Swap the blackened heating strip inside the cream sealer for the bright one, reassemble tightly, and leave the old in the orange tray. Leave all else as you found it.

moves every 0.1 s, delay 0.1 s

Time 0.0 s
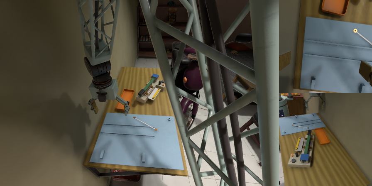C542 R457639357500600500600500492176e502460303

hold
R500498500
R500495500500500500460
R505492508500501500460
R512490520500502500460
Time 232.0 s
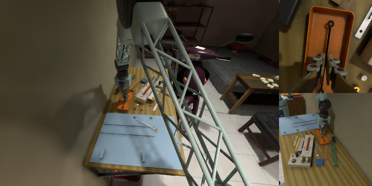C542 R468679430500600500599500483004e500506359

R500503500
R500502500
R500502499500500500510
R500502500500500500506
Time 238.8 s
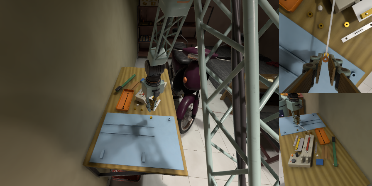C542 R521655385502600500593498536017e533467330

R481495558504527501500
R482499558504527500500
R482502558504526501500
R482508556504525501500
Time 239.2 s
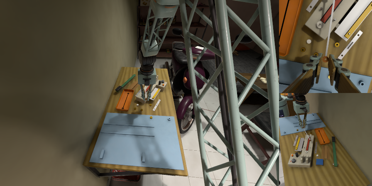C542 R513653409503600501600497496017e529474339

R484513550504524501500
R489516535504522501500
R494516518505520501500
R498510506504512501500
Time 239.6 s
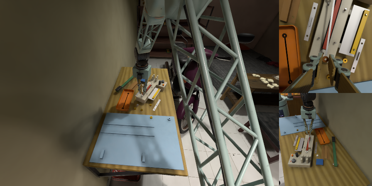C542 R507657429504600502592497461017e525486350

hold
R500501499
hold
R500501500500500500500
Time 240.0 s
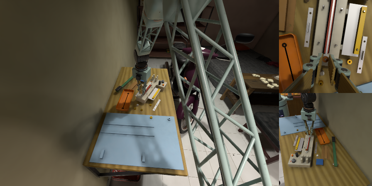C542 R506659431503600505587500451017e524487351

hold
R500502500
R500504499
R500506499
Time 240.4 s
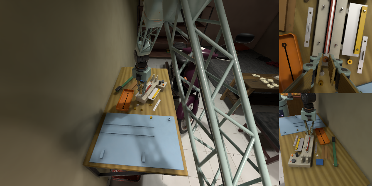C542 R506660431503600505587500451017e524487351

R500507500
R500507500
R500506500
R500505500
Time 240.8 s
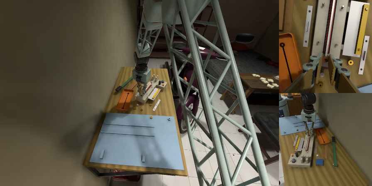C542 R506663431503600505587500451017e524488352

R500505500
R500504500
R500503500
R500503500
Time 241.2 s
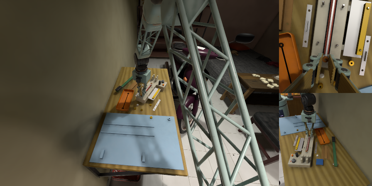C542 R506665431503600505587500451017e523489354

hold
R500501500500500500510
R500501500500500500509
hold
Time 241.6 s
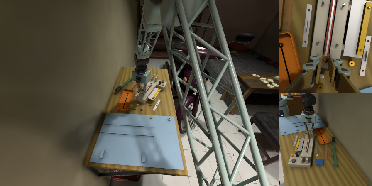C542 R506666431503600505587500451017e523490354

hold
hold
hold
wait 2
R500491500
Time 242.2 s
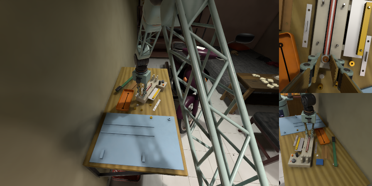C542 R506666431503600505587500451026e523490354

R499483499500500500503
R496481494500500500503
R492487488499500501503
R487499478498500501503
